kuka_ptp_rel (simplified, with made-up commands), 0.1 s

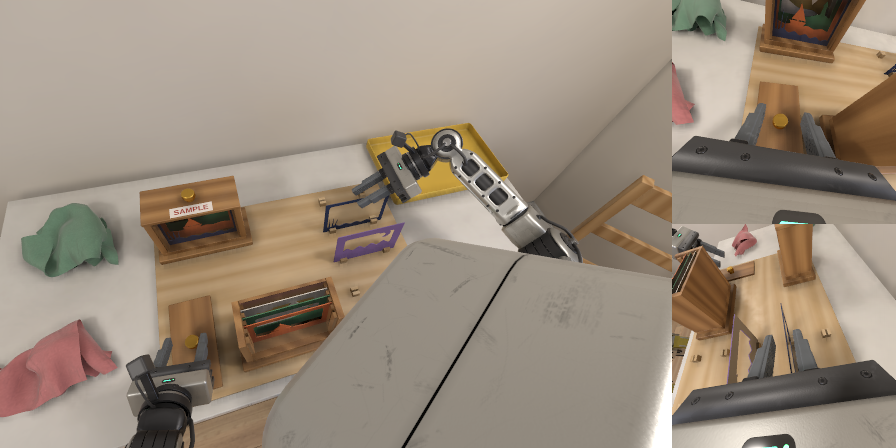R joints 52 51 -39 77 -67 77 -66, 531 -234 131, 17 81 -57, 98 -21 0, 26. L joints -7 37 -6 138 -152 65 14, 423 203 75, 77 -28 -57, -35 -94 0, 50. Torso joints 357. Base. Camera 185 101 737, 43 -34 -84, -50 -86 10

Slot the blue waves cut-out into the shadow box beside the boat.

R: PTP_REL {A1 -0.04, A2 -0.04, A3 -0.03, A4 -0.03, A5 -0.03, A6 -0.06, A7 -0.05}
